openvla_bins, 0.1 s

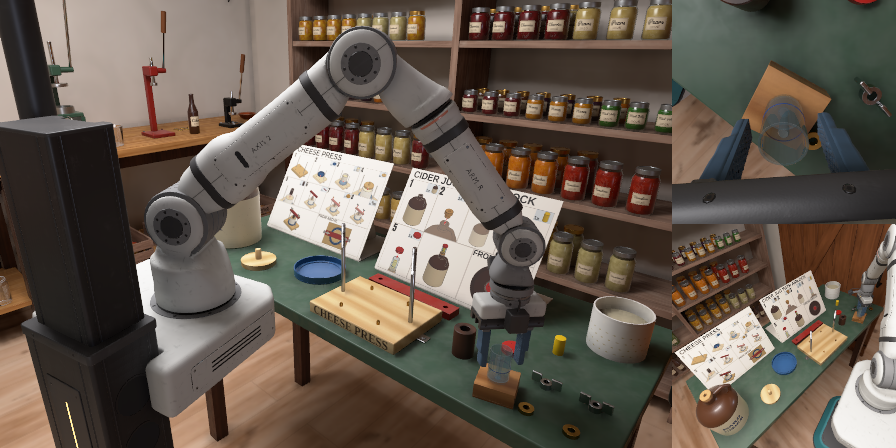R 292 236 852, -1 94 35, 100 -3 9, 57. Base. Camera 1378, 0 -93 -36

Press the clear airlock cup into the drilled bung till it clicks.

128 128 128 128 128 128 131 128 128 128
